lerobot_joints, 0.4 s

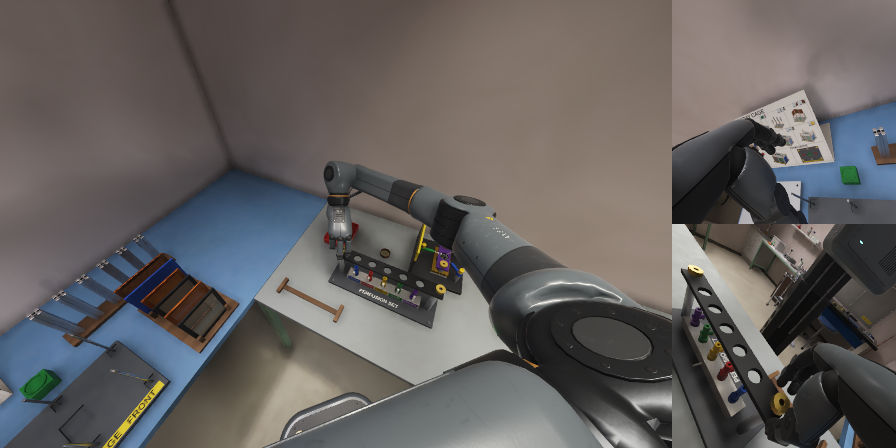R joints 57 37 -59 49 -84 108 39, 520 -170 151, -6 2 -100, -95 30 6, 40, tips 17 18 123, 26 75 125, 6 75 124, -13 41 65. L joints 35 141 -62 111 -91 52 -101, 349 603 357, 0 1 -100, -23 -97 0, 96, tips 17 13 122, 29 -106 123, 6 -107 125, -18 -107 121. Torso joints 728. Base. Head -17 48. Camera 126 -23 721, 64 -20 -74, -30 -95 0
{"right_j1.pos": 56.8, "right_j2.pos": 36.8, "right_j3.pos": -59.3, "right_j4.pos": 49.2, "right_j5.pos": -83.7, "right_j6.pos": 107.9, "right_j7.pos": 38.7, "right_grip.pos": 42, "right_thumb_x.pos": 16.6, "right_thumb_y.pos": 18.3, "right_thumb_z.pos": 123.4, "right_index_x.pos": 26.1, "right_index_y.pos": 74.7, "right_index_z.pos": 124.5, "right_middle_x.pos": 5.6, "right_middle_y.pos": 74.8, "right_middle_z.pos": 124.0, "right_ring_x.pos": -13.2, "right_ring_y.pos": 40.7, "right_ring_z.pos": 65.4, "left_j1.pos": 34.9, "left_j2.pos": 141.3, "left_j3.pos": -61.8, "left_j4.pos": 111.2, "left_j5.pos": -91.5, "left_j6.pos": 52.1, "left_j7.pos": -100.6, "left_grip.pos": 100, "left_thumb_x.pos": 16.9, "left_thumb_y.pos": 12.7, "left_thumb_z.pos": 122.0, "left_index_x.pos": 29.1, "left_index_y.pos": -106.0, "left_index_z.pos": 123.5, "left_middle_x.pos": 5.6, "left_middle_y.pos": -106.9, "left_middle_z.pos": 124.6, "left_ring_x.pos": -18.0, "left_ring_y.pos": -107.0, "left_ring_z.pos": 121.0, "t1.pos": 728.0, "forward.pos": 0.0, "left.pos": 0.0, "turn_left.pos": 0.0, "pan.pos": -17.3, "tilt.pos": 47.8}

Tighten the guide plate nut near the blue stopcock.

{"right_j1.pos": 73.8, "right_j2.pos": 34.7, "right_j3.pos": -89.1, "right_j4.pos": 55.1, "right_j5.pos": -86.5, "right_j6.pos": 107.8, "right_j7.pos": -0.9, "right_grip.pos": 40, "right_thumb_x.pos": 16.6, "right_thumb_y.pos": 19.3, "right_thumb_z.pos": 123.3, "right_index_x.pos": 26.3, "right_index_y.pos": 75.1, "right_index_z.pos": 124.4, "right_middle_x.pos": 5.6, "right_middle_y.pos": 75.1, "right_middle_z.pos": 123.8, "right_ring_x.pos": -13.4, "right_ring_y.pos": 40.8, "right_ring_z.pos": 65.7, "left_j1.pos": 34.9, "left_j2.pos": 141.3, "left_j3.pos": -61.9, "left_j4.pos": 111.2, "left_j5.pos": -91.5, "left_j6.pos": 52.0, "left_j7.pos": -100.6, "left_grip.pos": 100, "left_thumb_x.pos": 16.8, "left_thumb_y.pos": 12.6, "left_thumb_z.pos": 122.0, "left_index_x.pos": 29.1, "left_index_y.pos": -106.0, "left_index_z.pos": 123.5, "left_middle_x.pos": 5.6, "left_middle_y.pos": -106.9, "left_middle_z.pos": 124.6, "left_ring_x.pos": -18.0, "left_ring_y.pos": -107.0, "left_ring_z.pos": 121.0, "t1.pos": 728.5, "forward.pos": 0.0, "left.pos": 0.0, "turn_left.pos": 0.0, "pan.pos": -17.3, "tilt.pos": 47.8}
